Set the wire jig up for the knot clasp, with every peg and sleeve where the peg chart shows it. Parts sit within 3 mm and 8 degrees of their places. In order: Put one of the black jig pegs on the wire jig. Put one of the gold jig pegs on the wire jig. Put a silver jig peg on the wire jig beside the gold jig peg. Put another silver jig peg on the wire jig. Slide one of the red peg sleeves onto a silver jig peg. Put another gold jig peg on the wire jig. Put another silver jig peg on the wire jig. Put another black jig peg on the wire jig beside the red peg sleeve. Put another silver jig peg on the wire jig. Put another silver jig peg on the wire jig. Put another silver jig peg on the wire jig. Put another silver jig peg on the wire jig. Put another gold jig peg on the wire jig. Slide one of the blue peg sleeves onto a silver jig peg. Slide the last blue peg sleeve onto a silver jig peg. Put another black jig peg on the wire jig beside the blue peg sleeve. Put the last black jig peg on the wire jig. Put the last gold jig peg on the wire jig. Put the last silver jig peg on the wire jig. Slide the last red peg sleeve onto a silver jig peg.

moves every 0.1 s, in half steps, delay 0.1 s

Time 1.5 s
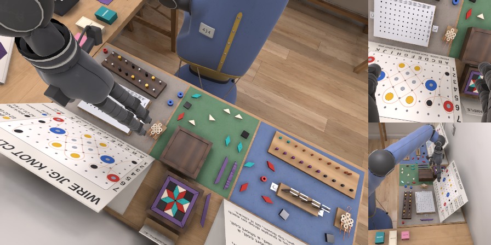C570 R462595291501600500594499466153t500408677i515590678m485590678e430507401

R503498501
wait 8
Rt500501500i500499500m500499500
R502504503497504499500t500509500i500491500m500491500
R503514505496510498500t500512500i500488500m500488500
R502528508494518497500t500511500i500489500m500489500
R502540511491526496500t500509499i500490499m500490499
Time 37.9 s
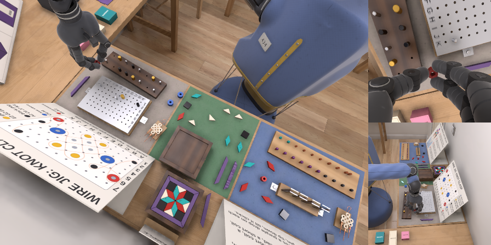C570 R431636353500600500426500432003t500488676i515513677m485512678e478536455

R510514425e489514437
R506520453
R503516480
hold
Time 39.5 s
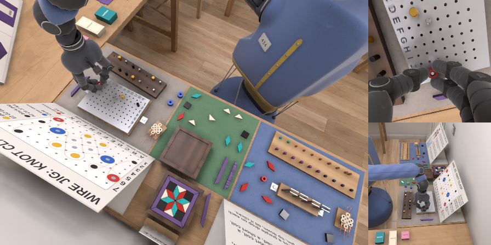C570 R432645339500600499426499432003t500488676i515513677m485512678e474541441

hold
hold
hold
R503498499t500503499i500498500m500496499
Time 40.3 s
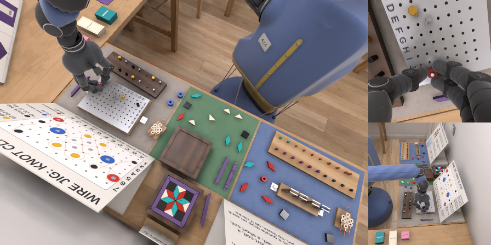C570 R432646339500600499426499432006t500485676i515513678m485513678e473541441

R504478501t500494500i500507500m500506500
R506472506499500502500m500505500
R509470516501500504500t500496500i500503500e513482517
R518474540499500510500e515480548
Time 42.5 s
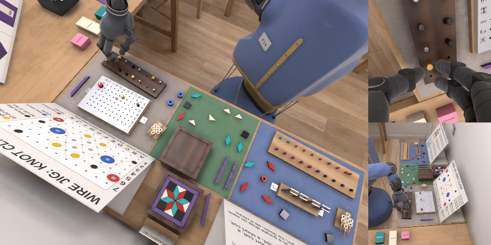C570 R444646371475597496429479433015t500481676i515518677m485518678e481539479

Rt500503499i500498499m500498499
Ri500498500
Rt500499501i500500501m500501501
Rt500502501i500499501m500498501
Ri500497501m500497501
Rt500505500i500496500m500495500
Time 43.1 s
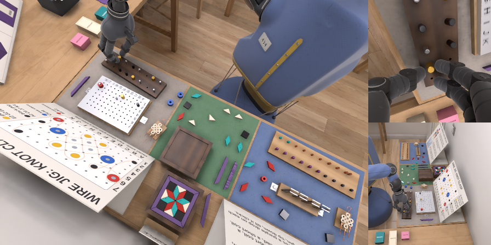C570 R444647371475597496429479433013t500482676i515518678m485517678e481540479

Rt500505500i500495500m500495500
Rt500501500i500495500m500495500
Rt500500499i500499500m500495500
Rm500495500
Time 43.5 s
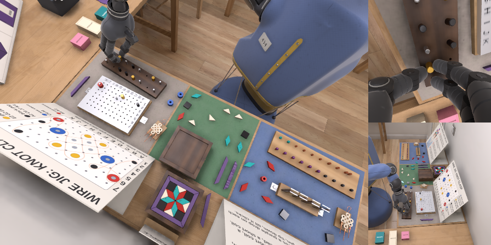C570 R444647371475597496429479433006t500485677i515514678m485512678e481540479

Rt500505498i500498499m500499499
R503494499t500507499i500496499m500499499
R503484499
R501472496t500505499
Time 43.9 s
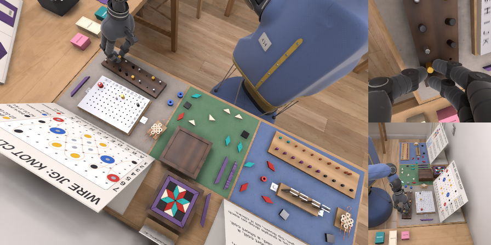C570 R444647371475597496429479433003t500486676i515514678m485508677e481540479

R503462486500502500500i500494498e511482487
R503460467500506500500
R505468434500510500500
R504480406502512501500e493480400
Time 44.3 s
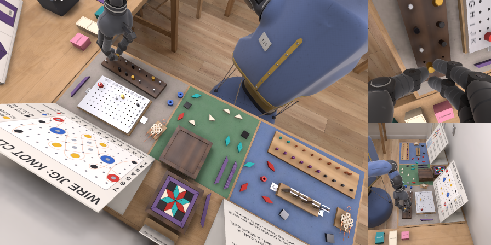C570 R444640368475597496428479434001t500488677i515514679m485508677e483536476

R503490391502512501500e493482383
R504496389499514502500e492490385
R505504398497512501500e491498395
R504510410499510502500
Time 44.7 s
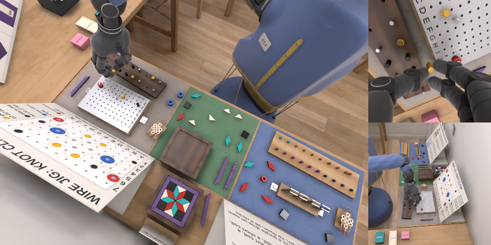C570 R445638346475597500422479441001t500488677i515514679m485508677e482531452

R504518442499508502500
R503522473
R502512494
R503502499
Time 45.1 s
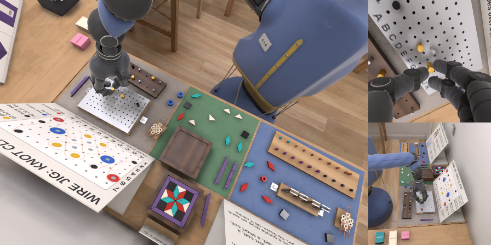C570 R445642333474597502418479446001t500488677i515514679m485508677e481533437

R503498499498500499500
hold
hold
R506498500
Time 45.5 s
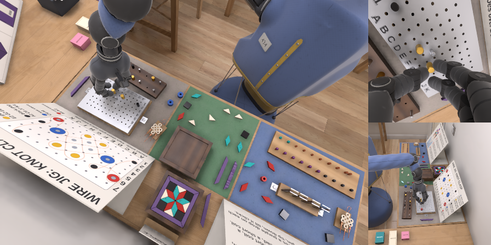C570 R445643332475597501418479446001t500488677i515514679m485508677e480533437

hold
R506498500
hold
R503498499
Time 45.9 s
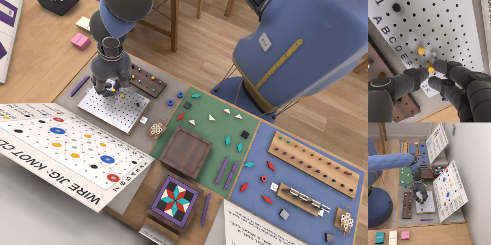C570 R446643333475597501418479446001t500488677i515514679m485508677e480533437

hold
R503500499
R503502499
R503504499
hold
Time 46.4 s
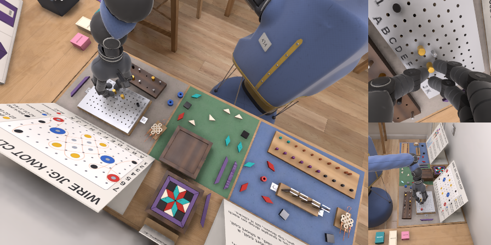C570 R446643332475597501418479446001t500488677i515514679m485508677e480534437

R502500501
hold
hold
hold
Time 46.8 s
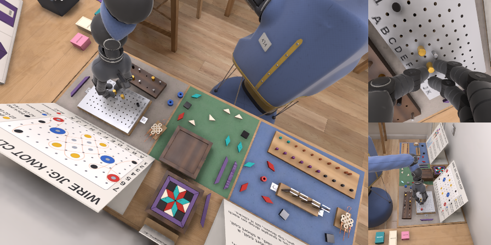C570 R446644333475597501418479446001t500488677i515514679m485508677e479534437

R503498499t500501499i500497499
R503500499t500501500i500499500
Rt500499500i500502500m500502500
Rt500497500i500503500m500503500
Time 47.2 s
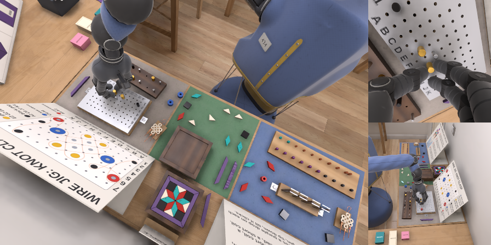C570 R446645333475597501418479446002t500487677i515515679m485508677e479534437

R503488499t500496500i500504500m500505500
R504478501t500494499i500505499m500508500
R506472513500494500500t500495500i500502500m500507501e510488519
R506474530500486500500t500497500i500500499
